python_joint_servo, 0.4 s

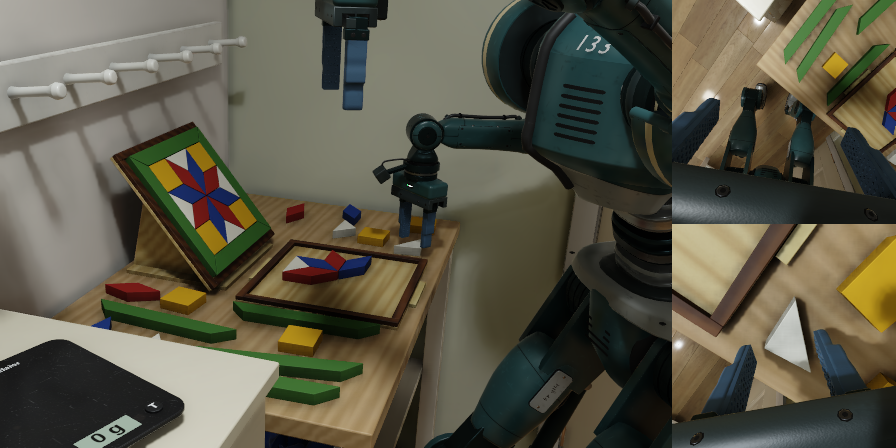R joints -53 30 41 129 49 -91 -31, 148 -449 37, 1 0 -100, 40 -91 0, 53. L joints 121 20 -93 91 119 -97 72, 415 38 415, 0 0 -100, 0 -100 0, 110. Torso joints 388. Base. Camera 597 877 567, -20 -92 -35, -98 20 4
right.servo_j([-0.924, 0.526, 0.720, 2.250, 0.857, -1.581, -0.545])
right.gripper.move(0.053)
left.servo_j([2.110, 0.344, -1.620, 1.581, 2.081, -1.697, 1.258])
left.gripper.move(0.110)
torso.move(0.388)
base.move(0.000, 0.000, 0.000)

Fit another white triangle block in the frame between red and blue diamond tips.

right.servo_j([-0.916, 0.521, 0.687, 2.226, 0.833, -1.552, -0.551])
